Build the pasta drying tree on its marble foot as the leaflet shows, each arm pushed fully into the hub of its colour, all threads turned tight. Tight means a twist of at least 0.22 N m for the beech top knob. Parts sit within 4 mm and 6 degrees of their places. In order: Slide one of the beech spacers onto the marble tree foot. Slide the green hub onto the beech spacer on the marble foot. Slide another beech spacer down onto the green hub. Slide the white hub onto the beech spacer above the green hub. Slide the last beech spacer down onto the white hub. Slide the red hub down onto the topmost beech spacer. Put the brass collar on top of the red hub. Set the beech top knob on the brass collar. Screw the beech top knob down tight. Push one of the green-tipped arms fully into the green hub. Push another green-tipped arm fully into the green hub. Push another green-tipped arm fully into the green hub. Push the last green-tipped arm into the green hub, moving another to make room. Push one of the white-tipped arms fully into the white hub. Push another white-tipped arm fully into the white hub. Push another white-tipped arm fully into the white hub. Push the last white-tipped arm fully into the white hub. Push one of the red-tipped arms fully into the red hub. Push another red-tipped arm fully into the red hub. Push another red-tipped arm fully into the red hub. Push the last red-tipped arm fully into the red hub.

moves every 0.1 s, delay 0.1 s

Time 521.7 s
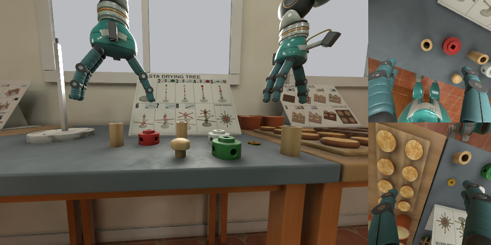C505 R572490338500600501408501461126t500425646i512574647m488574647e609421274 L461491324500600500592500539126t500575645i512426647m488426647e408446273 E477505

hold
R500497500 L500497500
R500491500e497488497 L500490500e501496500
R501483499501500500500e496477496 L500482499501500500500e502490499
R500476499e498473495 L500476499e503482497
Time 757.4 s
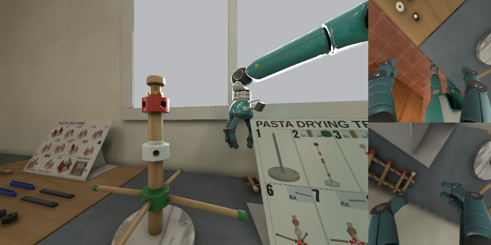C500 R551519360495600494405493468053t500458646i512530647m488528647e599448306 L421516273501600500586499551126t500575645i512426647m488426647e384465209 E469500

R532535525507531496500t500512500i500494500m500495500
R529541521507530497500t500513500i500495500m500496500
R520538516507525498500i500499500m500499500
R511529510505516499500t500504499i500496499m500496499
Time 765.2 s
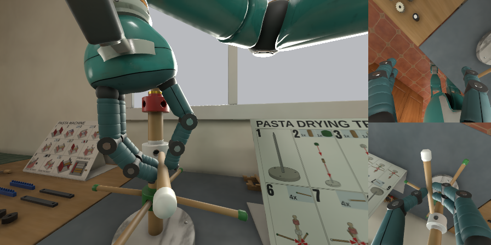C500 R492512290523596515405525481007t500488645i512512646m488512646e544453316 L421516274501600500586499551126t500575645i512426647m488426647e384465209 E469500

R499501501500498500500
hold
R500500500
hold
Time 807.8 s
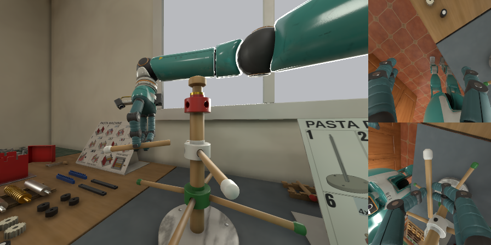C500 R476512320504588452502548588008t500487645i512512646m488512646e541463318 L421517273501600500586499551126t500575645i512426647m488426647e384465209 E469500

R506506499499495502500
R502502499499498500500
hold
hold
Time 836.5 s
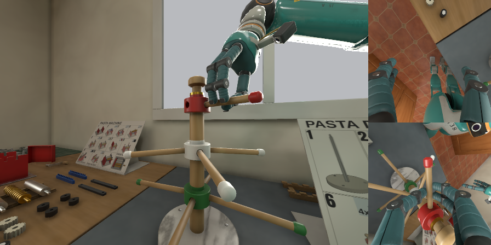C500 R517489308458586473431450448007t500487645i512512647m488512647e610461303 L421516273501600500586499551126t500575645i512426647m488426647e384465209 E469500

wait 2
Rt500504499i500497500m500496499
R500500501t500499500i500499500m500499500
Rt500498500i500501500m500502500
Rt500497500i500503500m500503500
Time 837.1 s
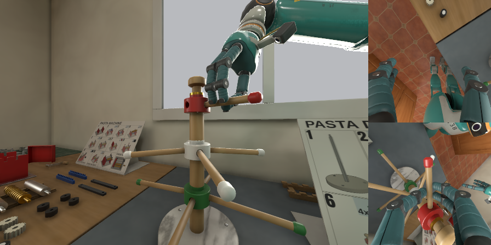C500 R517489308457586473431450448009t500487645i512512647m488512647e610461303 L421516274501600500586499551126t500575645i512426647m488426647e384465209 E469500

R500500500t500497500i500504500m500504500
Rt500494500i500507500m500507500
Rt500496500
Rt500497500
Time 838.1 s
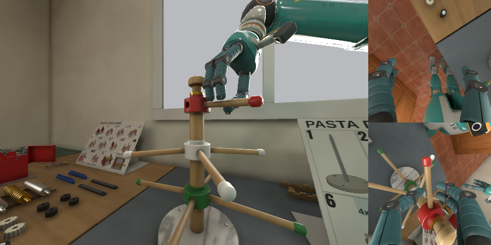C500 R518489308457587474431450448024t500479645i512520647m488520647e610461303 L421516273501600500586499551126t500575645i512426647m488426647e384465209 E469500

R508484504
R511481507501502498500
R516475517505511490500
R522473528509522483500
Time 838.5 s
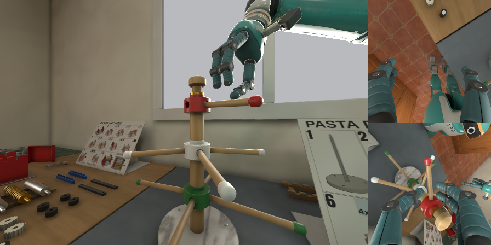C500 R522482311459588476427453450024t500479645i512520647m488520647e611460302 L421516274501600500586499551126t500575645i512426647m488426647e384465209 E469500

R529488534509526483500
R537506535509525486500
R543519533507521490500
R545525528505518493500
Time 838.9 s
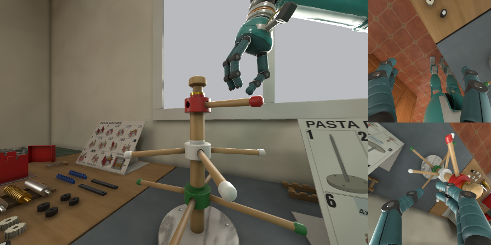C500 R537479326476597500406477477024t500479645i512520647m488520647e611456300 L421517273501600500586499551126t500575645i512426647m488426647e384465209 E469500

R545528524503515495500
R545529521502513496500
R546530519501512496500
R546531518500511496500
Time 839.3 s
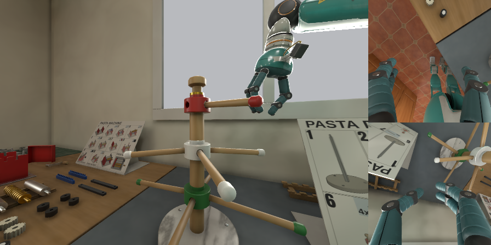C500 R557492336484598508401484498024t500479645i512520647m488520647e622455289 L421516273501600500586499551126t500575645i512426647m488426647e384465209 E469500

R546532517499510497500
R546532516499509497500
R546532514498509498500
R546533513498509498500
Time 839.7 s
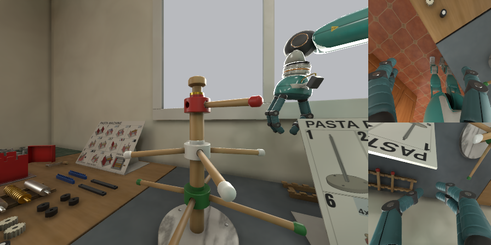C500 R578506343490599508401489513024t500479645i512520647m488520647e627452279 L421516273501600500586499551126t500575645i512426647m488426647e384465209 E469500

R546534512498508497500
R546535512498508497500
R545535511497508497500
R544535510497508497500
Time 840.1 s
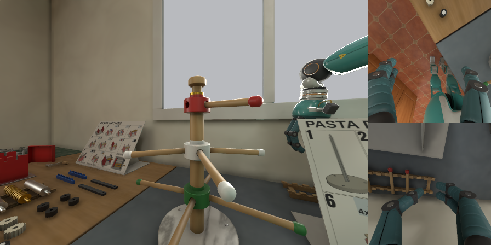C500 R599521349494600505404493526024t500479645i512520647m488520647e628451277 L421516273501600500586499551126t500575645i512426647m488426647e384465209 E469500

R544537510497508497500
R541538508497508497500
R529531505498507498500
R517523503500505498500
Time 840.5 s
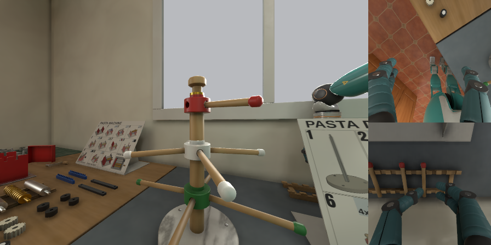C500 R617537352498600500407498538024t500479645i512520647m488520647e627455281 L421516273501600500586499551126t500575645i512426647m488426647e384465209 E469500

R508513502500503498500
R504506501500502499500
hold
hold
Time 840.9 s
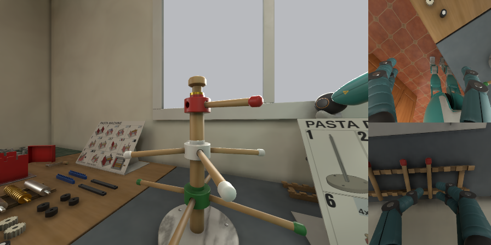C500 R621542353500600500409500542024t500479645i512520647m488520647e626458284 L421516273501600500586499551126t500575645i512426647m488426647e384465209 E469500

hold
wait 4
R500511499t500505500i500494499m500494499
R500521499
R499523499t500501500i500499499m500498499
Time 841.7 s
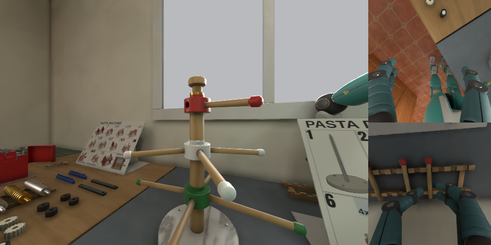C500 R621544353500600500409500542022t500480645i512519647m488519647e626458284 L421516273501600500586499551126t500575645i512426647m488426647e384465209 E469500

R500520500t500503499i500497499m500497499
R500517500t500499500i500501500m500501500
R500514500t500503499i500498500m500498500
R500510499t500506498i500496499m500496499
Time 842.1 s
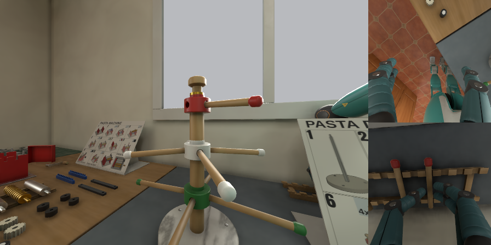C500 R621552353500600500409500542015t500484645i512516646m488515646e626462286 L421516273501600500586499551126t500575645i512426647m488426647e384465209 E469500

R500506500t500507498i500495499m500495499
R499503500i500496499m500496499
Rt500504499i500496499m500496499
R500501500i500497499
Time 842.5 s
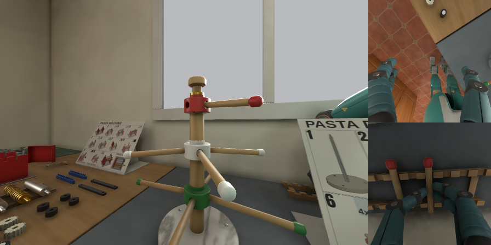C500 R621556353500600500409500542008t500488644i512513645m488513646e626463287 L421516273501600500586499551126t500575645i512426647m488426647e384465209 E469500

Rt500503499m500497499
hold
Rt500504499
R500502500
Ri500497499
Rt500505498m500496499
hold
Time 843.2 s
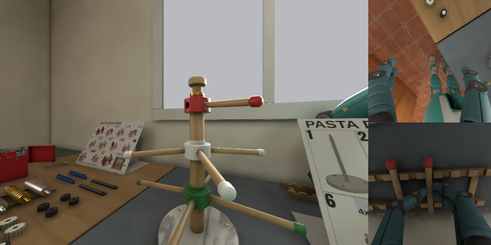C500 R621556353500600500409500542008t500488644i512512645m488512646e626463287 L421517274501600500586499551126t500575645i512426647m488426647e384465209 E469500

hold
R499497500
R499490500
R498479499501497500500
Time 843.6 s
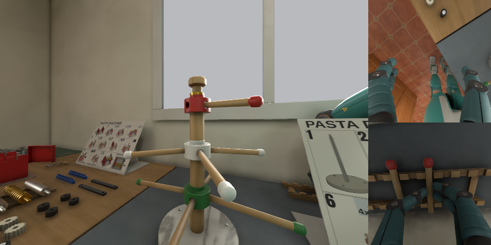C500 R621556353500600500409500542007t500488644i512513646m488513646e626463287 L421517274501600500586499551126t500575645i512426647m488426647e384465209 E469500

R496469498501493501500
R487461497502486503500
R476455498504479503500
R468454500505474503500
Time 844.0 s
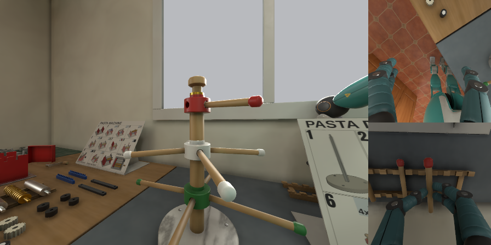C500 R618543352498600502405497531007t500488644i512513646m488513646e627457282 L421516273501600500586500551126t500575645i512426647m488426647e384465209 E469500

R464458501505472503500
R461461502505471502500
R460462502505471502500
R458464501506470501500
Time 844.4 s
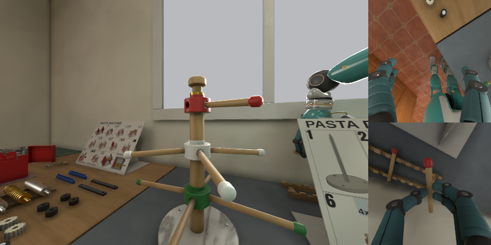C500 R602524353492599508401493489007t500488644i512513646m488513646e627451278 L421516274501600500586500551126t500575645i512426647m488426647e384465209 E469500

R457466500507468500500
R456467499506467499500
R455468498506467499500
R453470497507465498500
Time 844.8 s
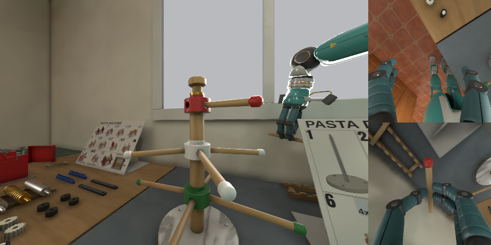C500 R583508353488598513418497443007t500488644i512513646m488513646e626452280 L421516273501600500586500551126t500575645i512426647m488426647e384465209 E469500

R453471494508463497500
R452472492508462496500
R452474489508461495500
R451478486508460494500e479506528
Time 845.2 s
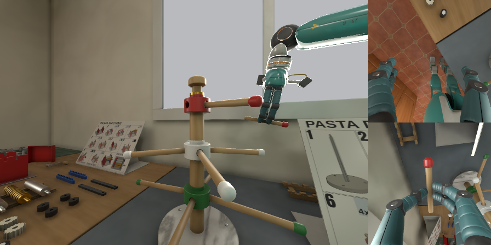C500 R562495350484597517461509408007t500488644i512513646m488513646e622457289 L421516273501600500586500551126t500575645i512426647m488426647e384465209 E469500

R451481483509459493500
R452487478509458493500
R454496475508460493500
R465502479506469494500
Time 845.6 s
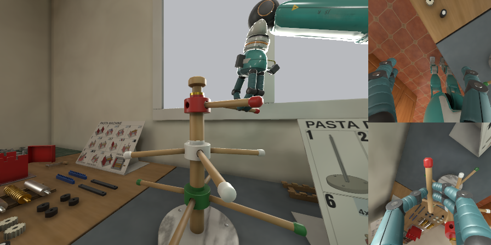C500 R540487343484597519524523406007t500488644i512513646m488513646e611459301 L421517274501600500586500551126t500575645i512426647m488426647e384465209 E469500

R478506486503481496500
R488506492502490499500
R495504496501496500500
hold
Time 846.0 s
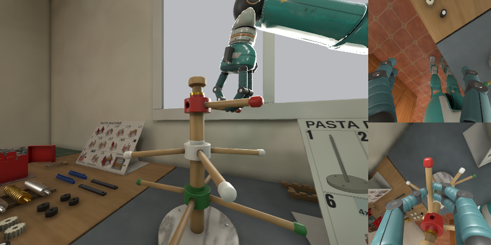C500 R529488336484597521555526421007t500488644i512513646m488513646e605461307 L421517273501600500586500551126t500575645i512426647m488426647e384465209 E469500

R500501500499499500500
hold
R500500500
hold
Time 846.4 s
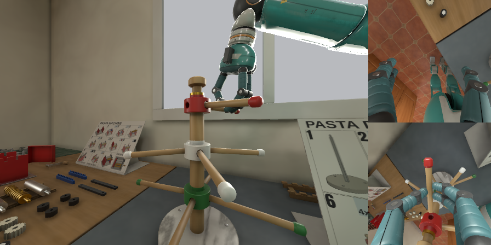C500 R528489335483597520557526422007t500488644i512513646m488513646e605462307 L421517274501600500586499551126t500575645i512426647m488426647e384465209 E469500

hold
hold
R496500496500502500500
R492500493500503500500
R492500493
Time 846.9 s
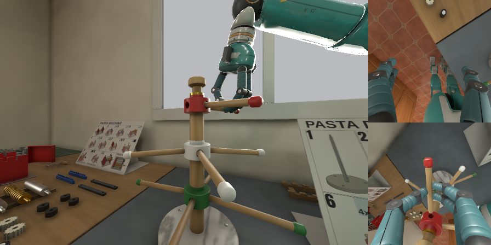C500 R527489334484597520555526421007t500488644i512513646m488513646e604461307 L421517273501600500586500551126t500575645i512426647m488426647e384465209 E469500

R493500495
R495499496
R497500498
R499500499
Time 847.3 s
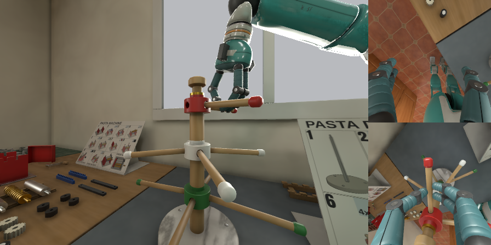C500 R525489332484597520555526420007t500488644i512513646m488513646e602462309 L421517273501600500586500551126t500575645i512426647m488426647e384465209 E469500

hold
hold
R495500497499499501500
R491501495499498502500
R492501495499499502500
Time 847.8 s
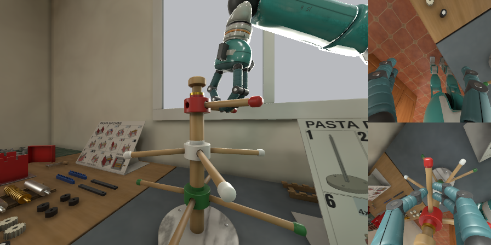C500 R524489332483597520555526420007t500488644i512513646m488512646e601462309 L421517274501600500586500551126t500575645i512426647m488426647e384465209 E469500

R494500496499499501500
hold
hold
R499500500500500501500
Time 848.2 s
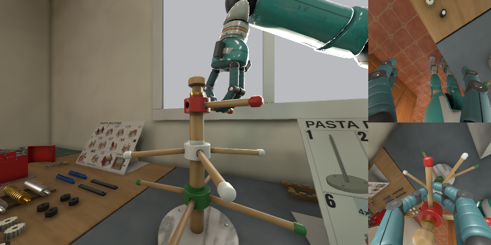C500 R521489330481597518556526421007t500488644i512513646m488512646e600462310 L421517273501600500586500551126t500575645i512426647m488426647e384465209 E469500

hold
hold
R498500499
R498500498
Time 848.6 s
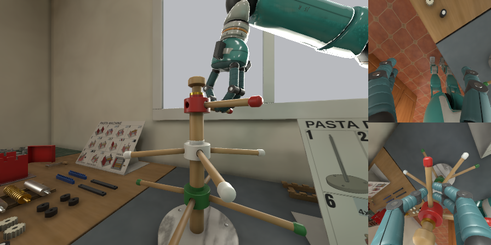C500 R521489330481596518556526421007t500488644i512513645m488513646e600462310 L421517273501600500586500551126t500575645i512426647m488426647e384465209 E469500

R498500498
hold
hold
Rt500503499i500498500
Rt500501500i500499500m500499500
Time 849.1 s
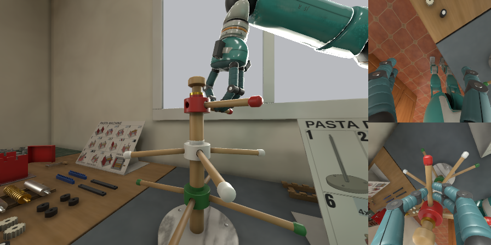C500 R520489330481596518556526421007t500488644i512512645m488512646e600462310 L421517273501600500586500551126t500575645i512426647m488426647e384465209 E469500

Rt500499500i500501500m500501500
Rt500498500i500502500m500502500
R500501500t500497500i500504500m500504500
Rt500496500i500505500m500504500
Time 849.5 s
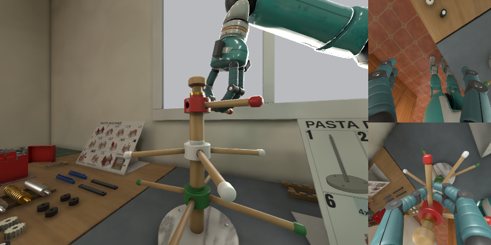C500 R520489330480596518556526421010t500486644i512514646m488514646e600462310 L421517273501600500586499551126t500575645i512426647m488426647e384465209 E469500

Ri500503500
Rt500496500i500502500m500503500
Rt500496501i500502501
Rm500502500
Rt500498501
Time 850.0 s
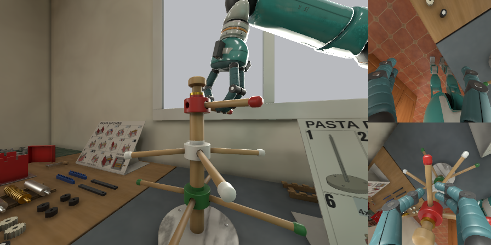C500 R520489330480596518556526421020t500481645i512518646m488518646e600462310 L421517273501600500586499551126t500575645i512426647m488426647e384465209 E469500

Ri500501500
Ri500501500
R500499500t500499500
R501494499
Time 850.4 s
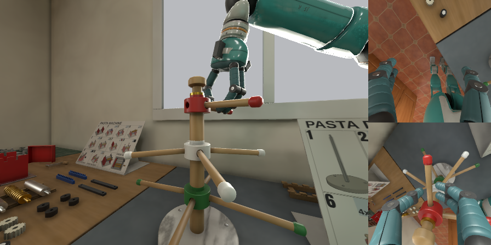C500 R521489330481596518556526421023t500480645i512519647m488519646e600462310 L421517273501600500586499551126t500575645i512426647m488426647e384465209 E469500

R503489498
R505483498
R507477498500502500500
R515467497500514502500
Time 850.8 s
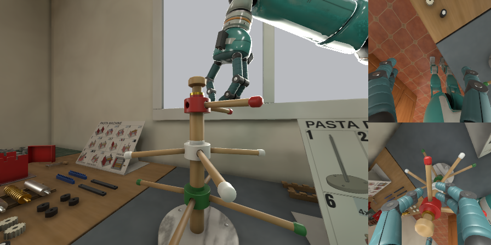C500 R522484329480596518556526421023t500479645i512520647m488519646e600461310 L421517273501600500586499551126t500575645i512426647m488426647e384465209 E469500

R526460497500527504500e512478485
R540467500501537506500e528478473
R551482503503542508500e540487465
R556499507503541509500
